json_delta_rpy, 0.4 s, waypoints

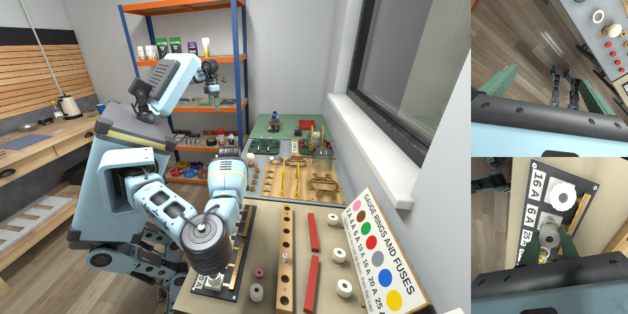R 357 -293 930, 0 0 -100, 100 -9 0, 32. L 478 282 1157, 0 0 -100, 0 -100 0, 110. Base. Camera 164 -874 1461, 30 83 -47, 93 -37 -6

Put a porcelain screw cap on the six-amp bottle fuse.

{"right": {"position": {"x": 0.6, "y": -0.8, "z": -0.2}, "rotation": {"roll": 0.0, "pitch": 0.0, "yaw": 41.4}, "grip": 0.40}, "left": {"position": {"x": 0.2, "y": -0.4, "z": -0.3}}, "base": {"forward": -0.1, "left": 0.0, "turn_left": 0.0}}
